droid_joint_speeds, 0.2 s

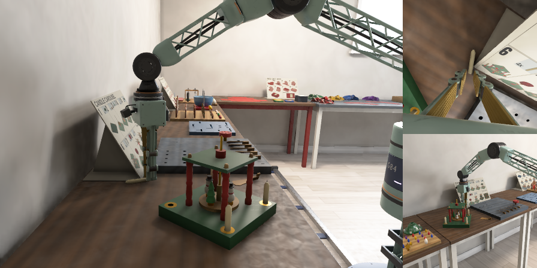R joints -6 65 59 0 57 -16, 1045 102 34, -1 0 -100, 38 -93 0, 24. Torso joints 149. Camera 917 1035 381, -4 -97 -22, -100 3 3

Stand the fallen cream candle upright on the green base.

[0.00, 0.03, 0.00, 0.00, -0.03, 0.00, 0.86, 0.000]
